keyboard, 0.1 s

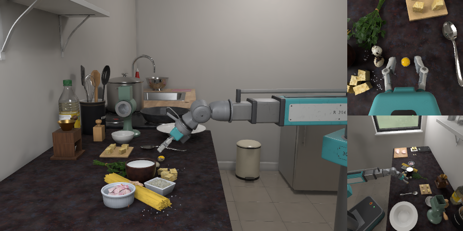R -43 340 1134, -70 71 13, 18 0 98, 40. Camera 395, 0 19 98, 100 0 0

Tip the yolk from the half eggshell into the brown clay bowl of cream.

> f2
